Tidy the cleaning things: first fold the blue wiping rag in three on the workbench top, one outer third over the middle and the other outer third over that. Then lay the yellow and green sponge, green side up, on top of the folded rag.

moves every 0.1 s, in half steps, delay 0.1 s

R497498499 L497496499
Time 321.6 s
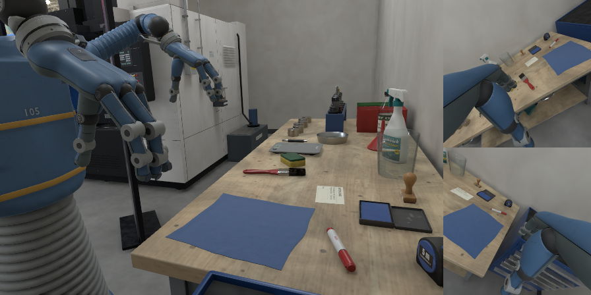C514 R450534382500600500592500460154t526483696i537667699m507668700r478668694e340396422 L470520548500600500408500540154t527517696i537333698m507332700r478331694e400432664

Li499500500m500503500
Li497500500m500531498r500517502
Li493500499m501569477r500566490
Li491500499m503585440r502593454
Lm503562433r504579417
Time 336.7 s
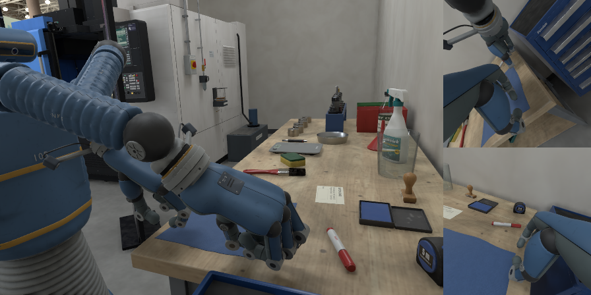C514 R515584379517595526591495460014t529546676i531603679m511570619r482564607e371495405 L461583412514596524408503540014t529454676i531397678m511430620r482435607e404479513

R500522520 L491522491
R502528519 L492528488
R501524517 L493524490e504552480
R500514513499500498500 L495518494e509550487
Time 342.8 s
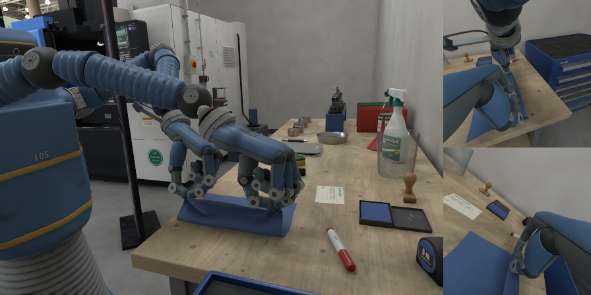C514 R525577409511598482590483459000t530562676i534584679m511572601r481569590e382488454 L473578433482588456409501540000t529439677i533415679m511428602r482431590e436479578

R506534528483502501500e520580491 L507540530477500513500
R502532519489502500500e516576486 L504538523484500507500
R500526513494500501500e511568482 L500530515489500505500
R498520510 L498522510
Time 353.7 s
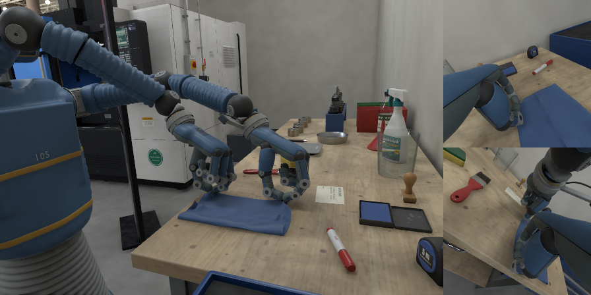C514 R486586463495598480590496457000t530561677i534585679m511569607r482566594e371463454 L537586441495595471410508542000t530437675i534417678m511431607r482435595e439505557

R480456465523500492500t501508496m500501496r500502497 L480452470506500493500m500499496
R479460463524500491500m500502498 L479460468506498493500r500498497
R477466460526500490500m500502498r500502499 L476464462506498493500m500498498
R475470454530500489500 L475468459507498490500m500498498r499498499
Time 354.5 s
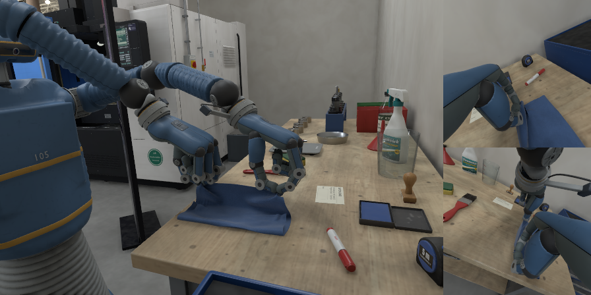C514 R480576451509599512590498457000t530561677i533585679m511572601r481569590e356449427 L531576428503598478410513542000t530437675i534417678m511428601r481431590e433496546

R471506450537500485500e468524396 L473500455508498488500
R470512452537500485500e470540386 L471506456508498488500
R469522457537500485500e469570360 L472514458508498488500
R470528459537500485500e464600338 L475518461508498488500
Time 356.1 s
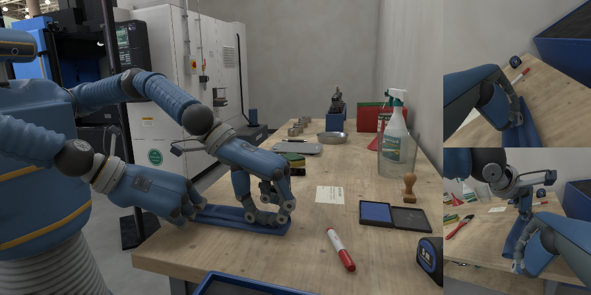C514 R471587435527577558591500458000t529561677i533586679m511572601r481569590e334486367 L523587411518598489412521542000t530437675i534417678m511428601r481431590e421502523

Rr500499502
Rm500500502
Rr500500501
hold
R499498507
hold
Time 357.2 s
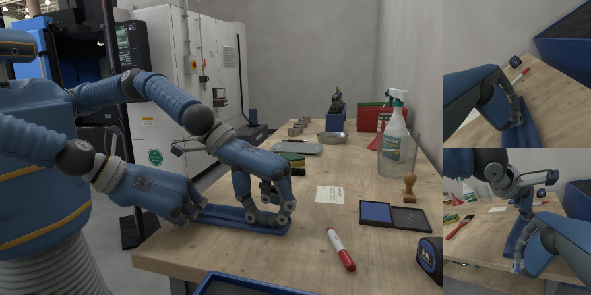C514 R471587435527577558591500458000t529561677i534586679m511571605r481568593e334486367 L524587410518598489412521542000t530437675i534417678m511428601r481431590e421503523

R497498503t500499499i499502499m500500503r500499504 Lt501503500i500496499m500502504r501501504
Rt500491499i498511499m500497507r500498508 Lt500515502i498482500m500505509r501504510
Rt500486501i498516500m499499512r500499509 Lt500522502i497478501m500500512r500501511
Rt500488501i498514501r500499508 Lt500521502i497476501m500500509r500501509
Rt500493500i499508500m500502506r500499506 Lt500513501i498486500m500499510r500501507
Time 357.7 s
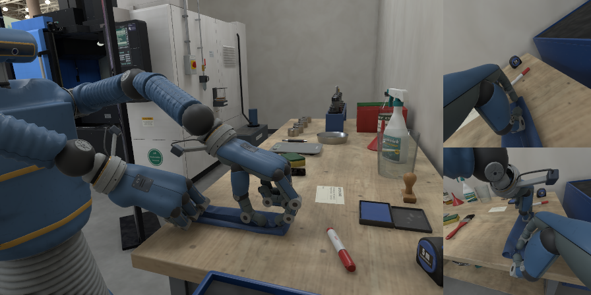C514 R471588435527577558591500458007t529551677i532599678m511569615r481566602e334486367 L524587410518598489412521542013t530454677i532399679m511430611r481434601e421503523

Rm500501503
Lr500501503
Lt500500499
Lt500499498
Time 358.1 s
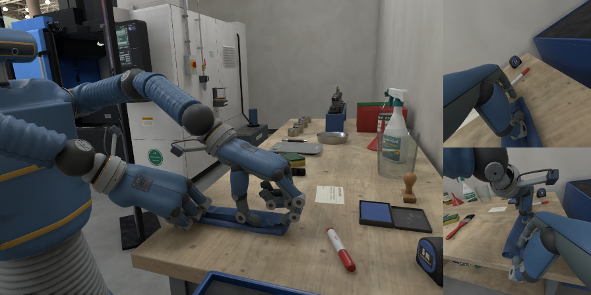C514 R471588435527577558591500458015t529546676i531604678m511570619r481565606e334486367 L524587410518598489412521542028t530463678i530388678m511430619r481435606e421503523

hold
hold
R497494503 L494492505
R497484503 L494482505
R496468500 L495464509
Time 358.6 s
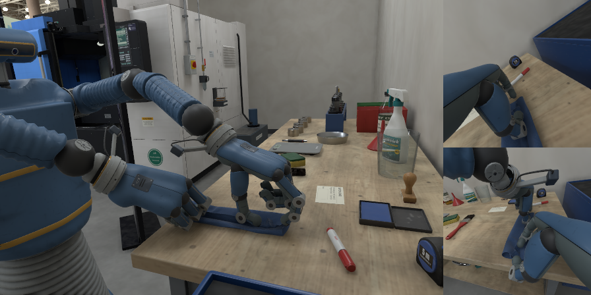C514 R471587435527577558591500458015t529546676i531604678m511570619r481565606e334486367 L523587410518598489412521542026t530462676i530388678m511430619r481435607e421503523

R490438492498500501500 L498436521502506499500e508496512
R481416478495500502500 L504412538504510498500e517476532
R469408457491498504500 L513404562505516498500e530464552
R457416438489498505500 L520414583508520499500e534466570
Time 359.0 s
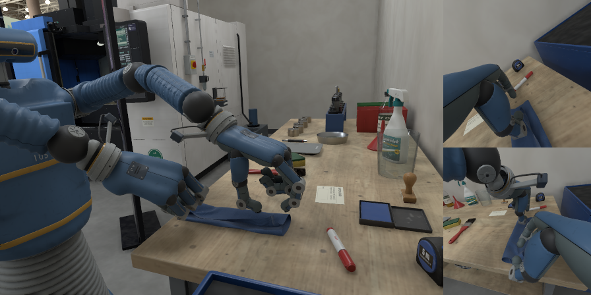C514 R469577433527578557591500457015t529546676i531604678m511570619r481565607e331477369 L525577413519598490414521546026t530462676i530388678m511430619r481435607e423497526

R448430420487498506500 L527430598508522499500e539472581
R446442410488500508500 L528444601508522499500e543486584
R448456414490500507500e505384618 L526458596508520499500
R453468425490500507500e510418594 L523470589508518499500
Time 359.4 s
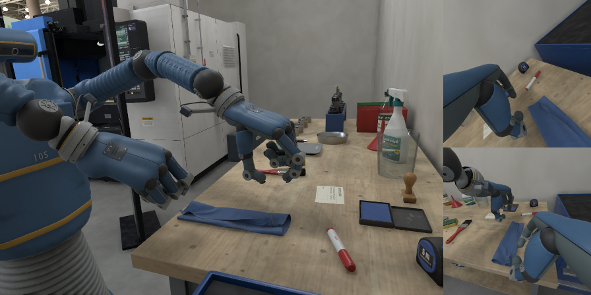C514 R461566419525581553591499458015t529546676i531604678m511570619r481565607e325453382 L529566429520598493420520557027t530462676i530388678m511430619r481435607e428486542

R459482439492500506500e514450569 L518480573506514499500
R468492453492500506500e520468553 L512488556505510502500
R479496472e525482539 L508496536
Re527492530
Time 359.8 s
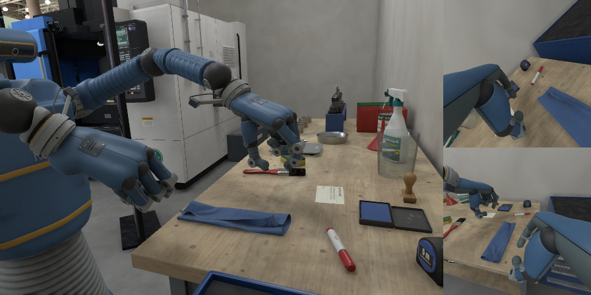C514 R455563409523584549591500458015t529546676i531604678m511570619r481565607e322442391 L533563440520598495426519564027t530462676i530388678m511430619r481435607e432483554

hold
L498496505500500500500
hold
hold
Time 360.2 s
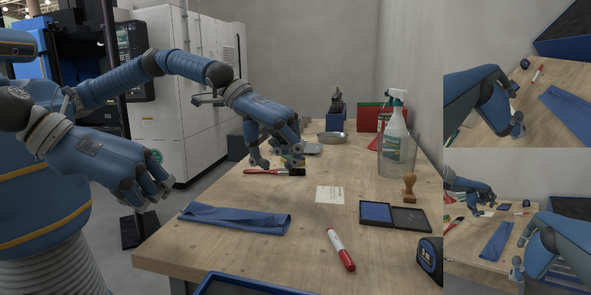C514 R454563408522584549591500458015t529546676i531604678m511570619r481565607e322441393 L533563441519598495426518565027t530462676i530388678m511430619r481435607e433484556

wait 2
L495496504
R498498501 L498496505
L499496507
R498498501
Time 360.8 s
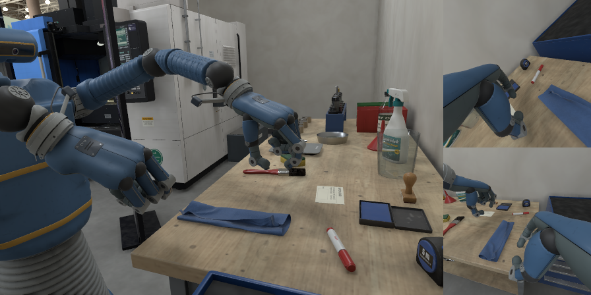C514 R454564407522585549591500458015t529546676i531604678m511570619r481565607e322440394 L533563442519598495426518565027t530462676i530388678m511430619r481435607e433484556

hold
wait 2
Lt500502502i500497503m500500502
Lt500511512i499484514m499498520r500501509
Lt499530521i502464521m497473557r499500540
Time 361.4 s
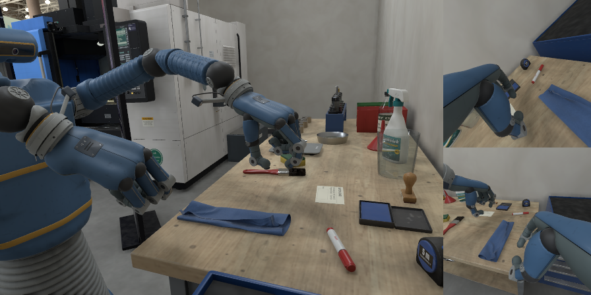C514 R454564407522585549591500458015t529546676i531604678m511570619r481565607e322441394 L534563442519598495426518565027t530462676i530387679m511430620r481435607e433484556

Lt501544519i504454515m496436573r497458578
Lt499543507i507470506m498420554r496404574
Lt497526499m499438521r498401542
Li503494498m500469502
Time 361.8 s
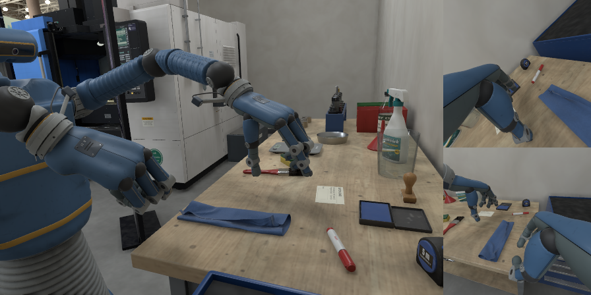C514 R454564407522585549591500458015t529546676i531604678m511570619r481565607e322441394 L534563442519598495426518565125t530506699i534339700m507373697r478396687e433484556

Lt498503499m500480500r500478497
Li501495499
R504496505 L499496512502502499500t500489501i501509501m500510500r500504499
R520496511496498500500 L506496532504508498500t500482502i500517502m500512500r500512500
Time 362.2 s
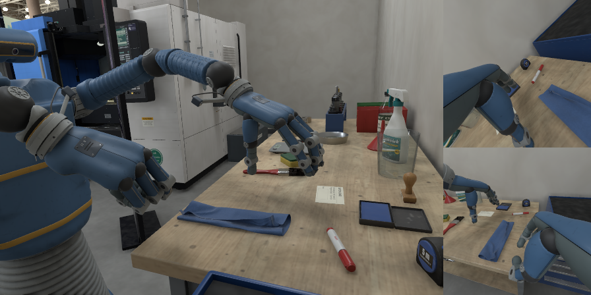C514 R454564407522585549591500458015t529546676i531604678m511570619r481565607e322441394 L534563442519598495426518565154t526517696i537333698m507334700r478332694e433484556

R542496516494496501500 L515496561505514498500t500484501i500515501m500511500r500512500
R565498523490494502500 L526498591507520497500t500494500i500510500m500505500r500512500
R583498528488494503500 L534500614510526498500t500495500i500504500m500505500r500511500
R591500531486494502500e612524601 L537502624512528497500i500503500m500505500r500505500e533550582
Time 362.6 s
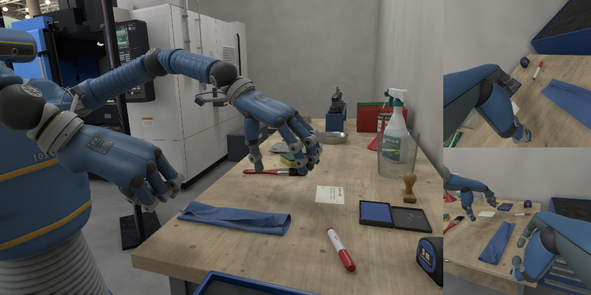C514 R460564409521586547592500460015t529546676i531604678m511570619r481565607e330440401 L536563450521598497431517570124t527499698i537351700m507348700r478346694e435484563

R592502528483496501500e607536596 L536502628513528499500t500498500i500499500m499500500r500504500e530558581
R593504526483496501500e602544590 L534502627513526499500t500495500i500502500m500501500
R592504524485496500500e599554587 L536502627511524500500t499500500i500499500
R591506522484496499500 L536504627511524500500t500496500i500502500m500502500
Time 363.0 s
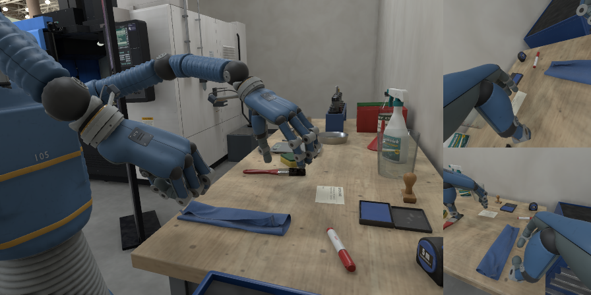C514 R475565413516590541593499464015t529546676i531604678m511570619r481565607e346443418 L543564470523597500444513582118t527496698i537353700m507351700r478353694e440489580

R591510522484494499500 L536506627511522500500t500502500i500501500m500502500
R592512520484494499500 L535506625511522500500i500501500
R592514520484496499500 L535506625510520498500t500502500
R592516518484496499500e582600555 L535506625510518498500e510552522
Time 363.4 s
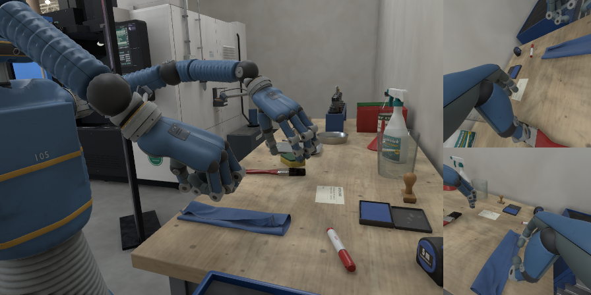C514 R489567416513593535595498468015t529546676i531604678m511570619r481565607e360452432 L548566489524597502455509589115t527495698i537354700m507353700r478354694e441494593

R589520517484496499500e577610544 L535510625511518500500
R586528511484496499500e573620530 L535512625511516500500
R579536510486496498500 L532514619509516500500
R568542509488496497500 L528512610508512499500
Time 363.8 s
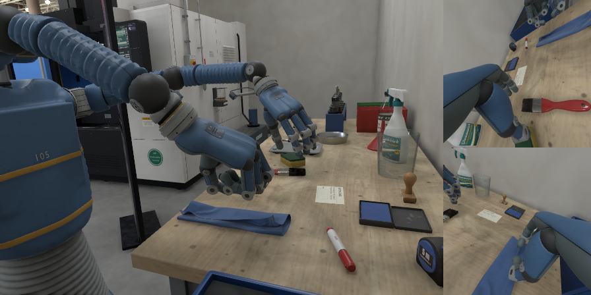C514 R507571419510596526596498473015t529546676i531604678m511570619r481565607e372467442 L556568513526596505467504594116t526496698i537354700m507354700r478354694e442500602

R553540506489498496500 L523510593506510499500
R538536502491498495500 L517506576506508499500
R524526500 L510502555
R512514497 L503500531
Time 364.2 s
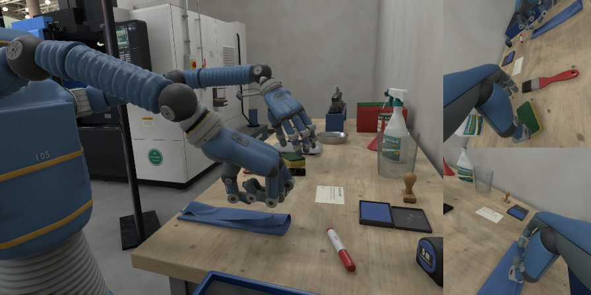C514 R518579420508598520597497476015t529546676i531604678m511570619r481565607e380483444 L562570530527596505475502597116t526496698i537354700m507354700r478354694e442504605

R502504495498502496500
L495496504
hold
L494496501502500499500
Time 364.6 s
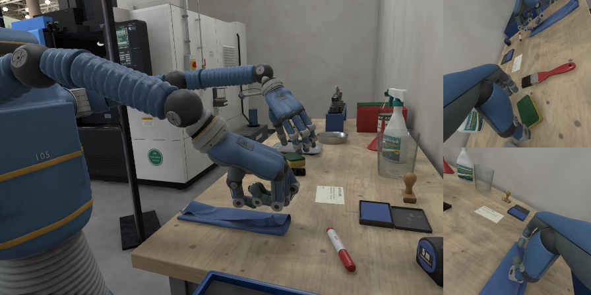C514 R520581420509598519597496476015t529546676i531604678m511570619r481565607e381486444 L563571534527596506475501597116t526496698i537354700m507354700r478354694e442505605

hold
hold
R493510494
R491524491
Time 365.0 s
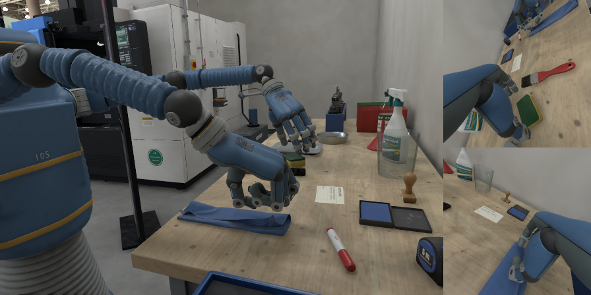C514 R520581420509598519597496475015t529546676i531604678m511570619r481565607e381486444 L563571534527596507476500597116t526496698i537354700m507354700r478354694e442505605

R490534487
R489532485
R486520480
R482512475
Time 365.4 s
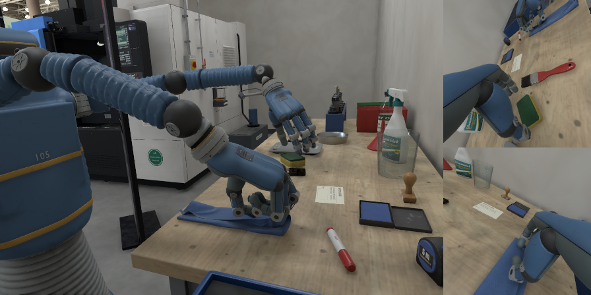C514 R520587418509598519597496476015t529546676i531604678m511570619r481565607e382488443 L563571534527596507476500597116t526496698i537354700m507354700r478354694e442505605

R481504469
R481502467
R481502467
R482504471e501530469
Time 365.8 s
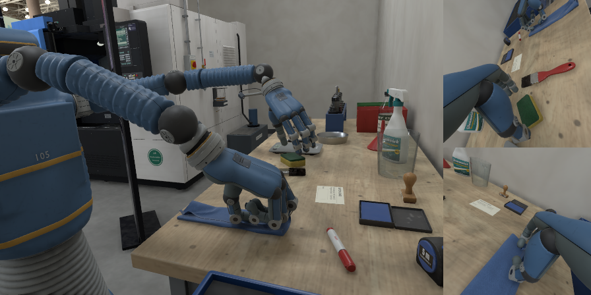C514 R518589413509598519597495476015t529546676i531604678m511570619r481565607e381488440 L563571534527596507476500597116t526496698i537354700m507354700r478354694e442505605

R486502480e504532474
hold
hold
hold
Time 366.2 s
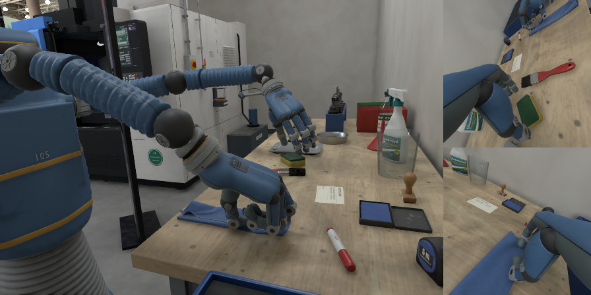C514 R516590410509598519597495475015t529546676i531604678m511570619r481565607e380487437 L563571534527596507476500597116t526496698i537354700m507354700r478354694e442505605

R496488500
R495476498
R492458493
R486444484
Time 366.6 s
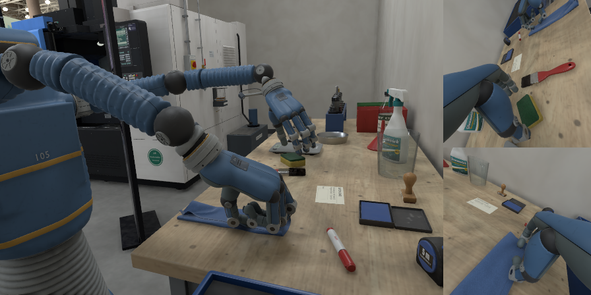C514 R516588410509598519597495475015t529546676i531604678m511570619r481565607e380487437 L563571534527596507476500597116t526496698i537354700m507354700r478354694e442505605

R483442473
R481448467
R483466473502500499500
hold
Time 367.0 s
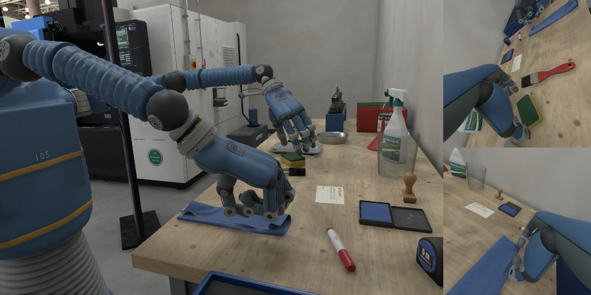C514 R515580407510598518597495475015t529546676i531604678m511570619r481565607e378482436 L563571534527596507476500597116t526496698i537354700m507354700r478354694e442505605

hold
hold
hold
hold
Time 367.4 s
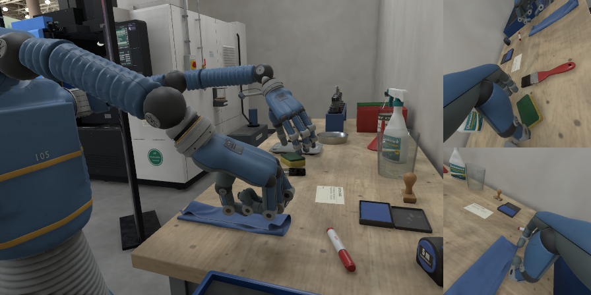C514 R514578405510598519597495475015t529546676i531604678m511570619r481565607e378481435 L563571534527596507476500597116t526496698i537354700m507354700r478354694e442505605

R475484489502502499500 L491502500
R455472479502504499500 L491510500
R431454463504506500500e472450477 L491522500
R411444455504506500500e461434472 L491528500
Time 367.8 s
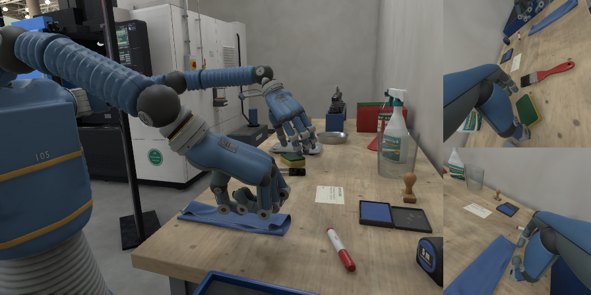C514 R510576403511598519596495474015t529546676i531604678m511570619r481565607e376477435 L563573534527596507476500597116t526496698i537354700m507354700r478354694e442505605

R400444449505506502500e454432466 L492532501
R395450447508506503500 L492534501
R392460446508506503500 L492530501
R391468444508506503500 L492528501
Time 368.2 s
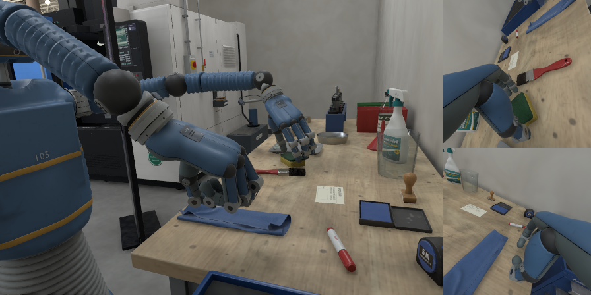C514 R494567396512597522595495470015t529546676i531604678m511570619r481565607e365460430 L562579534527596507475500597116t526496698i537354700m507354700r478354694e443508606

R388472443506506504500e451456459 L493520499
R388474443506506504500e450460457 L494514501
R388476441507506506500e450466457
R388480441507506506500 L494500501
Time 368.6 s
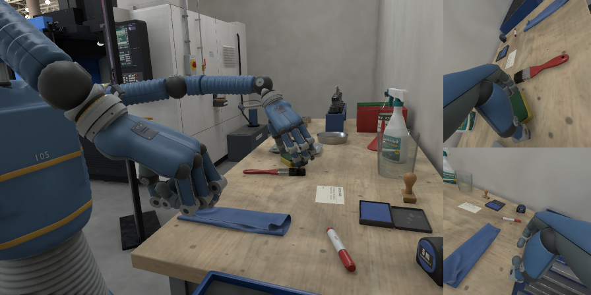C514 R476563387513596524594496465015t529546676i531604678m511570619r481565607e352447423 L562583534527596507476500597116t526496698i537354700m507354700r478354694e443510607

R388484441506504504500
R388486443506504504500
R396490446506504504500e454484462
R409492454506504504500
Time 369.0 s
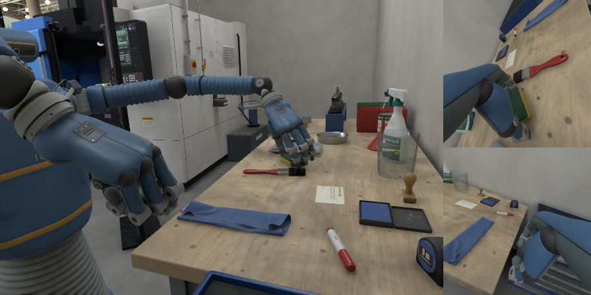C514 R458560378514596526592497462015t529546676i531604678m511570619r481565607e339439414 L562583534527596507476500597116t526496698i537354700m507354700r478354694e443510607

R425496461
R442498469502502504500
R464498479
hold
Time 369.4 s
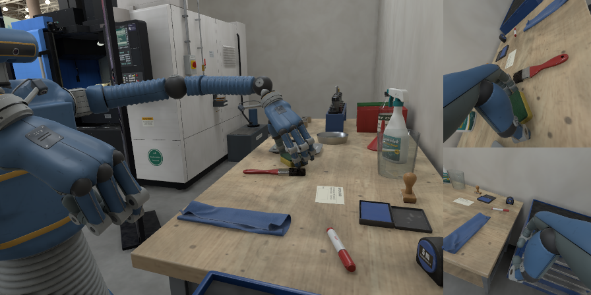C514 R446560372514595528592499460015t529546676i531604678m511570619r481565607e329435409 L562583534527596507476500597116t526496698i537354700m507354700r478354694e443510607

hold
R497498497501500502500
hold
hold
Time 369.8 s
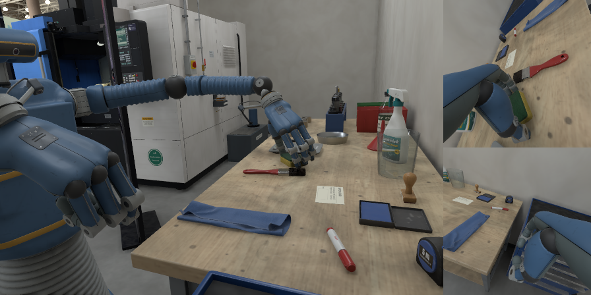C514 R445560371513595528592500460015t529546676i531604678m511570619r481565607e329435409 L562584534527596507476500597116t526496698i537354700m507354700r478354694e443510607

hold
hold
R497498497 L495494498
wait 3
L494494501t500496500i500503500m500504500r500504500
R496496500 Lt500489500i500511500m500512500r500512500
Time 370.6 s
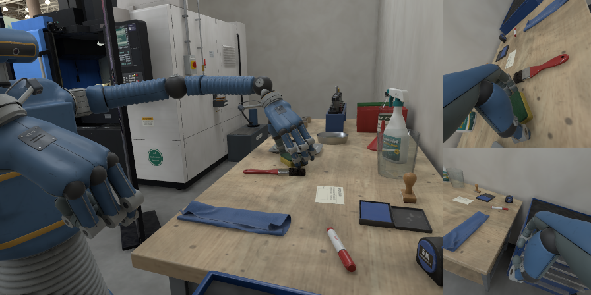C514 R445560371512595528592500460015t529546676i531604678m511570619r481565607e329435409 L562583534527596507475500597116t526496698i537354700m507354700r478354694e443510607

Lt500489500i500511500m500512500r500512500
Lt500489500i500511500m500512500r500512500
Lt500490500i500510500m500505500r500505500
Li500504500m500505500r500505500
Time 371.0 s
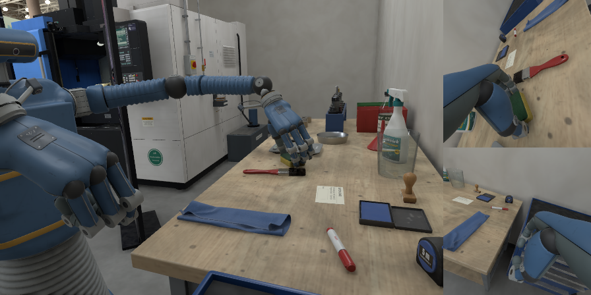C514 R445559371512595528592500460015t529546676i531604678m511570619r481565607e329434409 L562583534527596507476500597093t527485698i537366700m507366700r478367694e443510607

Lt500497500i500505500m500505500r500504500
Lt500497500r500503500
Lt500501500i500501500m500501500r500503500
Lt500496500i500502500m500501500r500504500
Lt500492499i500504499m500502499
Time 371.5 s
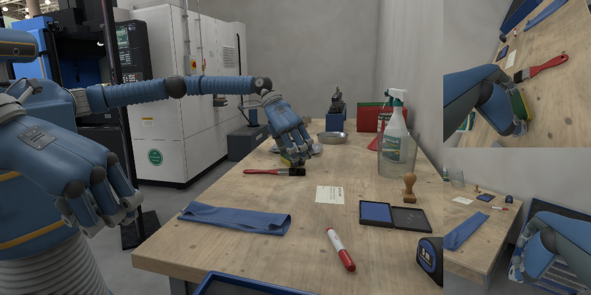C514 R445559371512595528592500460015t529546676i531604678m511570619r481565607e329434409 L562583534527596507476500597084t527481698i537371700m507371700r478372694e443510607

Lt500490499i500505499m500503499
Lt500491499i500505499m500503499r500502500
Lt500492500i500505500m500504500r500502500
Lt500492500r500502500
Lt500494500m500504500r500502500
Lt500496500r500503500
